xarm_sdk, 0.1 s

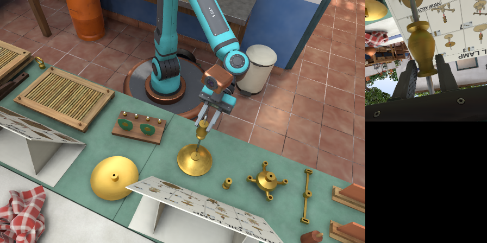R 632 351 239, 89 -15 -42, 17 99 0, 29. Camera 1095 395 890, -56 -14 -81, -34 94 8
arm.set_servo_cartesian([631.9, 350.7, 239.3, 179.8, 65.0, 170.1])
arm.set_gripper_position(228)

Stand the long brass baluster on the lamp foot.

arm.set_servo_cartesian([630.2, 351.1, 206.2, 180.4, 68.5, 170.6])
arm.set_gripper_position(206)
